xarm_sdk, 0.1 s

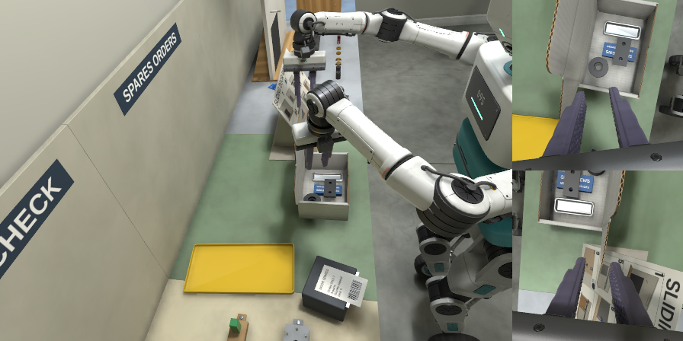R 596 -172 254, 0 14 -99, 100 -1 0, 34. L 544 126 261, 10 -28 -95, -94 -33 0, 32. Base. Camera 499 794 891, 23 -69 -69, -97 -18 -14
right.set_servo_cartesian([595.8, -171.6, 254.4, -179.7, -8.2, 89.3])
right.set_gripper_position(224)
left.set_servo_cartesian([544.3, 126.5, 260.8, 180.0, -17.3, -70.6])
left.set_gripper_position(216)
base.move(0.0, 0.0, 0.0)

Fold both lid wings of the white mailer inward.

right.set_servo_cartesian([602.5, -169.0, 241.6, -179.9, -7.2, 90.1])
left.set_servo_cartesian([568.2, 150.7, 259.2, 180.4, -16.6, -80.2])
base.move(0.3, 0.0, 0.0)
